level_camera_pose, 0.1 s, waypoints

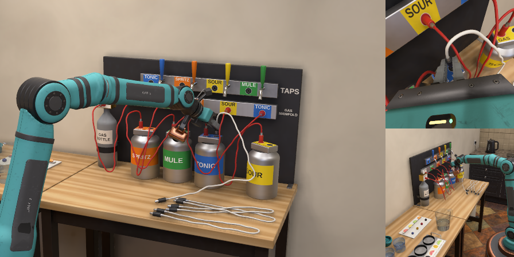R 100 467 1923, 62 58 53, 65 0 -76, 14. Camera 1493, 1 24 97, 100 -3 0
R525617731562558553565500424014

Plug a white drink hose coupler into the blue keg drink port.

R525618731562558554566500424000
